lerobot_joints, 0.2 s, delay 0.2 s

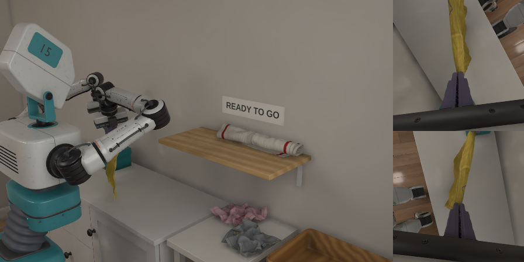R joints 115 17 -83 107 -75 87 23, 377 26 289, 21 16 -96, 92 -37 13, 2. L joints 102 48 -75 99 -77 103 -58, 466 211 284, 10 -14 -99, -91 38 -15, 2. Torso joints 303. Base. Camera -529 -1360 839, 68 68 -29, 71 -71 -1
{"right_j1.pos": 115.5, "right_j2.pos": 17.3, "right_j3.pos": -83.3, "right_j4.pos": 107.3, "right_j5.pos": -74.7, "right_j6.pos": 86.8, "right_j7.pos": 23.4, "right_grip.pos": 1, "left_j1.pos": 102.3, "left_j2.pos": 48.1, "left_j3.pos": -74.6, "left_j4.pos": 99.0, "left_j5.pos": -77.3, "left_j6.pos": 102.9, "left_j7.pos": -58.4, "left_grip.pos": 2, "t1.pos": 302.6, "forward.pos": 0.0, "left.pos": 0.0, "turn_left.pos": 0.0}

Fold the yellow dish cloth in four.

{"right_j1.pos": 115.5, "right_j2.pos": 21.3, "right_j3.pos": -79.2, "right_j4.pos": 112.1, "right_j5.pos": -74.2, "right_j6.pos": 88.0, "right_j7.pos": 9.2, "right_grip.pos": 0, "left_j1.pos": 106.1, "left_j2.pos": 56.0, "left_j3.pos": -71.2, "left_j4.pos": 117.2, "left_j5.pos": -73.9, "left_j6.pos": 102.4, "left_j7.pos": -32.1, "left_grip.pos": 3, "t1.pos": 302.5, "forward.pos": -0.1, "left.pos": 0.1, "turn_left.pos": 0.0}
